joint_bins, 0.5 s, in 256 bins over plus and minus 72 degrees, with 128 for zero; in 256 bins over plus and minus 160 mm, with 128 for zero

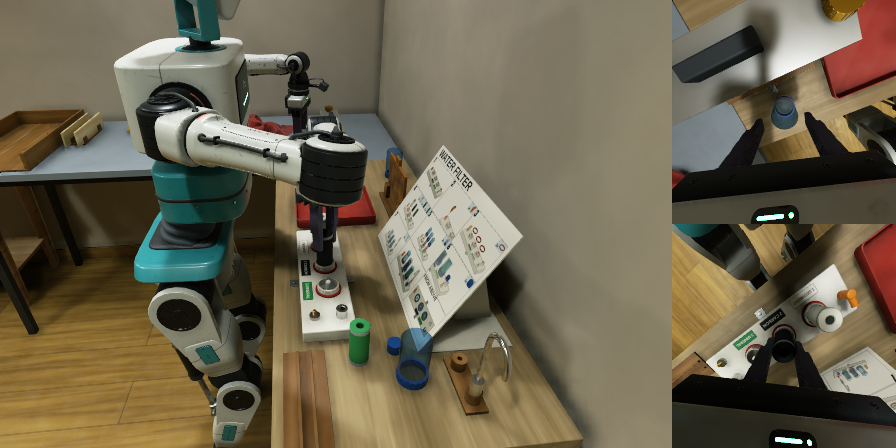R joints 90 39 -102 131 -98 81 -44, 309 -126 105, 0 -1 -100, 69 73 -1, 37. L joints 120 108 -120 130 -98 95 10, 267 437 130, 0 0 -100, -23 -97 0, 76. Torso joints 392. Base. Camera 260 -941 648, 8 85 -52, 100 -9 0

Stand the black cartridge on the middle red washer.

127 128 127 127 126 127 128 111 128 128 128 128 128 128 128 151 128 128 128 128
